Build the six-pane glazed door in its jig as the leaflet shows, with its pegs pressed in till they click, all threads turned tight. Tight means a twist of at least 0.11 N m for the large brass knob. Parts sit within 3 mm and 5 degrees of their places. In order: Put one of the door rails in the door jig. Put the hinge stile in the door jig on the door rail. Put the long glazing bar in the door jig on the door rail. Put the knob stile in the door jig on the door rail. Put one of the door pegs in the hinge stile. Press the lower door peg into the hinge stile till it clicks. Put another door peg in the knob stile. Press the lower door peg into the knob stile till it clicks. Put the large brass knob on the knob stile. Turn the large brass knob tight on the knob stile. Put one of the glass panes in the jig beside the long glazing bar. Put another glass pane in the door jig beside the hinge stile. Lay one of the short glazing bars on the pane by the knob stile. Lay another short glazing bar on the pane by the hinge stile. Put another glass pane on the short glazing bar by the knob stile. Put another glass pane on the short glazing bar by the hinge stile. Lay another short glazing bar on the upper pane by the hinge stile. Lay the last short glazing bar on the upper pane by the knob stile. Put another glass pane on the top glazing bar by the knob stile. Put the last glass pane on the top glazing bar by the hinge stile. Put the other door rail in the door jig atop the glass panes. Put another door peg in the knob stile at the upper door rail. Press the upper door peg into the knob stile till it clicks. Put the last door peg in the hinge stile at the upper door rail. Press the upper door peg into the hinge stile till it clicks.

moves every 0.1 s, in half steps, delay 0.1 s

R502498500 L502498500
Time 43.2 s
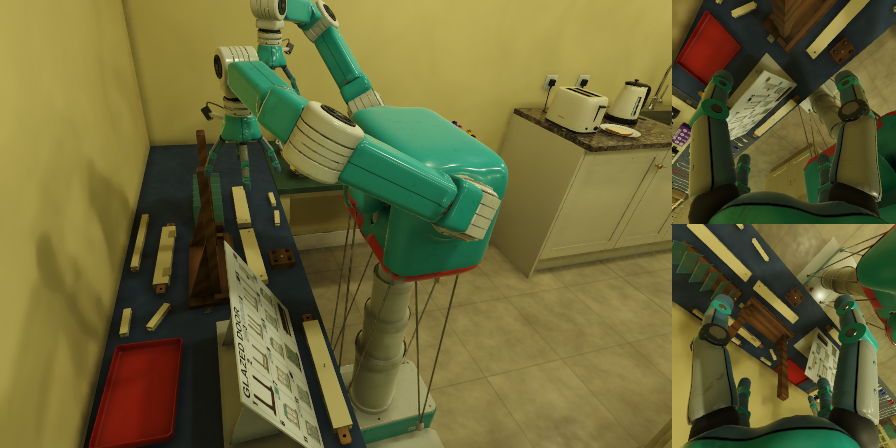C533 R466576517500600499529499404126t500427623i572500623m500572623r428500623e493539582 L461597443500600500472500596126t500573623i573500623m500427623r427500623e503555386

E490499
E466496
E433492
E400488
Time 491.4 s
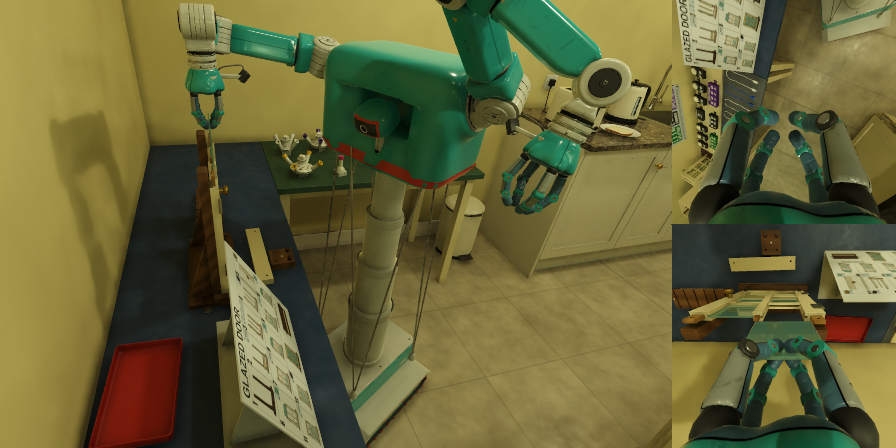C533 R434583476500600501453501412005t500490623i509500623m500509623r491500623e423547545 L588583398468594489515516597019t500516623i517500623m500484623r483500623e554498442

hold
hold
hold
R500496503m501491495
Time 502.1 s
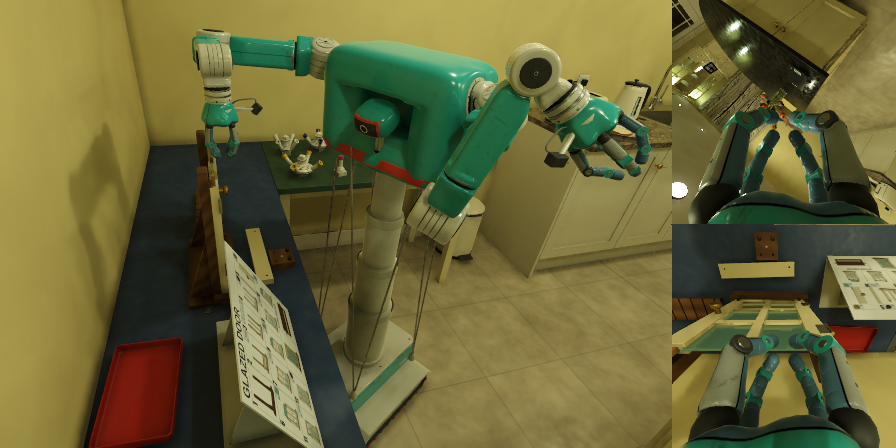C533 R440602479501600498453499412020t500483623i517500623m500517623r483500623e422556549 L616555385582548468449586496019t500516623i517500623m500484623r483500623e561602413

L360508431445544486500e530570538
L339544432462560498500e533570543
L332574442480570505500e533564546
L341588458498570510500e533554540
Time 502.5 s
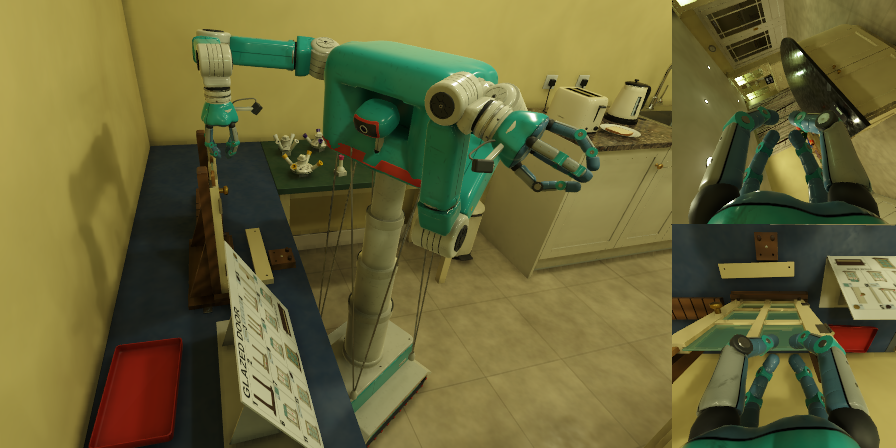C533 R440602479501600498453499412020t500483623i517500623m500517623r483500623e422556549 L583559369566524428452586484019t500516623i517500623m500484623r483500623e568617422

L356588474510568510500e530540529
L367580488514568506500e531530518
L377566501516566502500e534522507
L384556511516566496500e534512495
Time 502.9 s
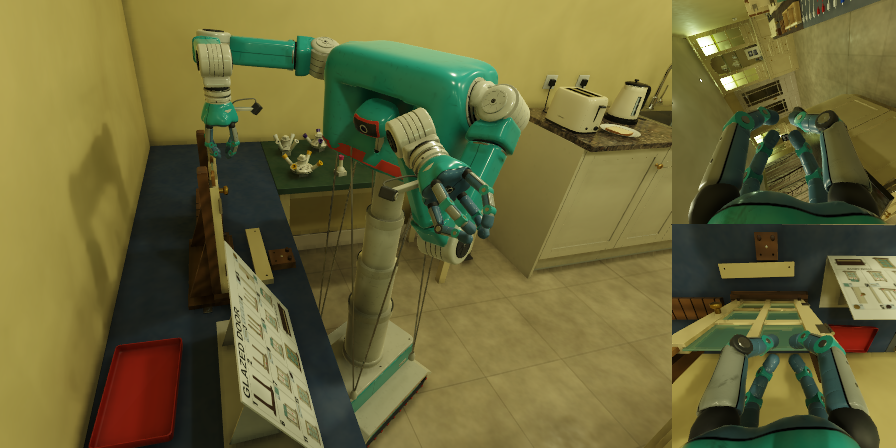C533 R440602479501600499453499412020t500483623i517500623m500517623r483500623e422556549 L551578364522531408447584516019t500516623i517500623m500484623r483500623e575623426

L393548521514566492500e537504487
L399544530513566488500e540498478
L408540537510564485500e542492471
L420542543509562480500e543488467
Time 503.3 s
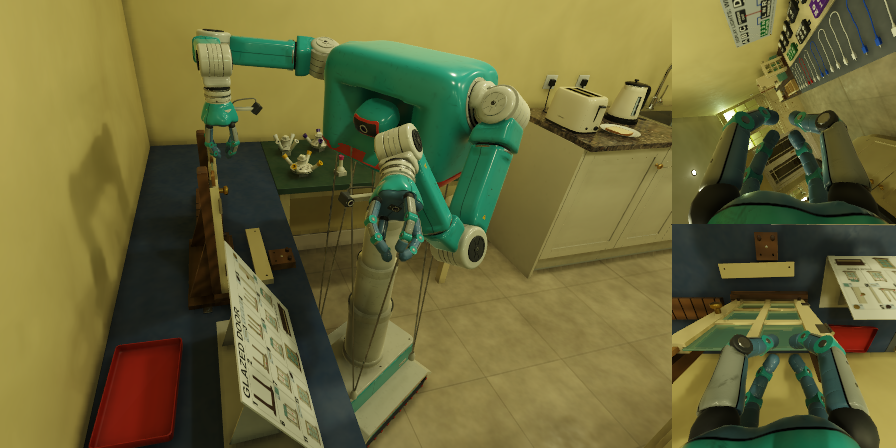C533 R440602479501600498453499412020t500483623i517500623m500517623r483500623e422556549 L529588368486540409465584542019t500516623i517500623m500484623r483500623e581624424

L431544552509562478500e543482464
L443546557509562475500e543476462
L456546558509560472500e545470460
L469548557506558469500e545464457
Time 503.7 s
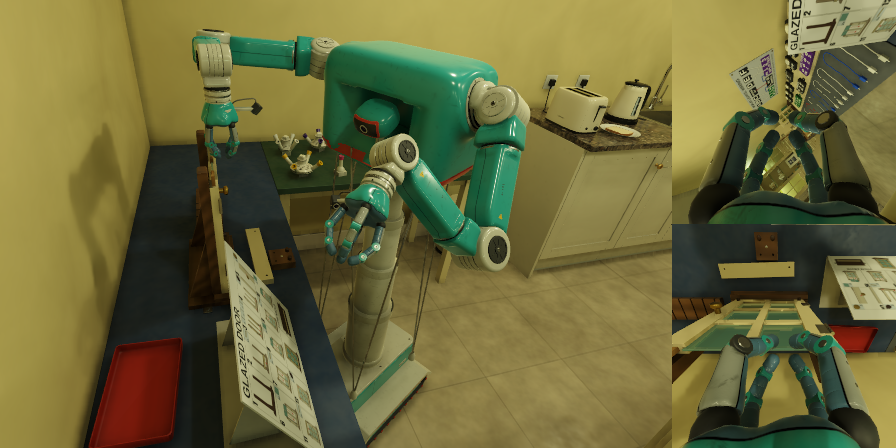C533 R440602479501600498453499412020t500483623i517500623m500517623r483500623e422556549 L511602381453553429507582557019t500516623i517500623m500484623r483500623e592619415

L483548558504558469500e548456455
L496544554501558466500e546450453
L510540546500556465500e546440453
L520534536497552467500e546436456
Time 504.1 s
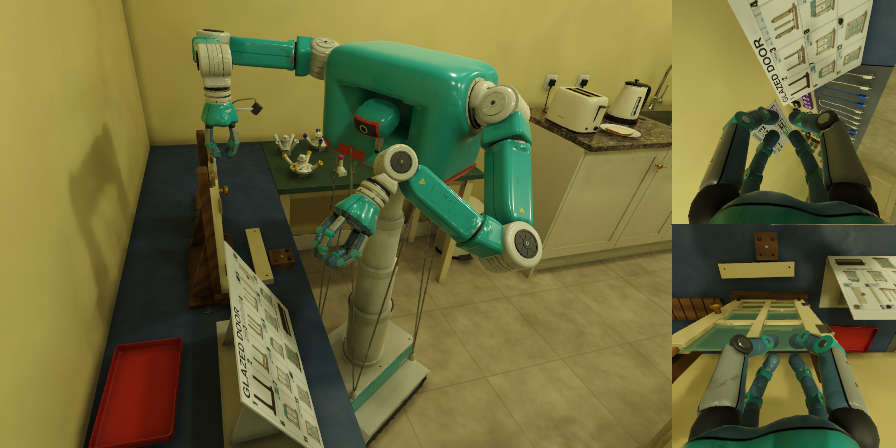C533 R440602479501600498453499412020t500483623i517500623m500517623r483500623e422556549 L508614393444568453549573547019t500516623i517500623m500484623r483500623e602609405

L529528525495548469500e543434462
L535524516494542470500e540434467
L538520511495538474500e537434473
L542518507496532476500e537438478
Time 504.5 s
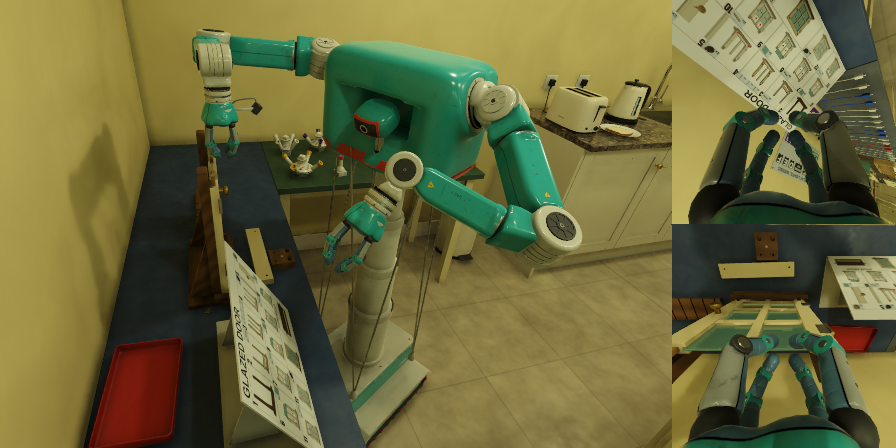C533 R440602479501600498453499412020t500483623i517500623m500517623r483500623e422556549 L513620398447578467575561525019t500516623i517500623m500484623r483500623e609598399

L545514504498528477500e536440483
L545512501499526479500e534442487
L545510501502522482500e533446491
L544508500502518484500e530448494
